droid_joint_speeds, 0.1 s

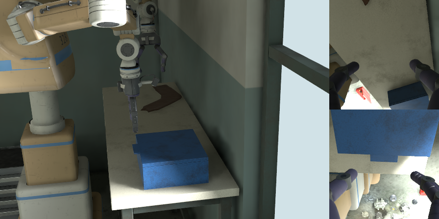R joints 109 44 -120 129 -69 0 -98, 303 -284 182, 1 0 -100, 0 -100 0, 84, tips 0 -50 146, 0 50 147. L joints 104 28 -106 95 -70 14 -41, 417 182 222, 0 -17 -99, 94 -33 6, 80, tips 0 48 146, 0 -48 147. Torso joints 567. Base. Camera 223 -1614 700, 13 93 -34, 99 -15 -4

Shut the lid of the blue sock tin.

[0.12, -0.03, 0.03, -0.01, -0.03, 0.15, 0.02, 0.33, 0.000, 0.000, 0.000, 0.000, 0.000, 0.000, 0.00, -0.01, 0.00, -0.01, 0.00, 0.00, -0.01, 0.36, 0.000, 0.000, 0.000, 0.000, 0.000, 0.000, 0.001, 0.000, 0.000, 0.00]
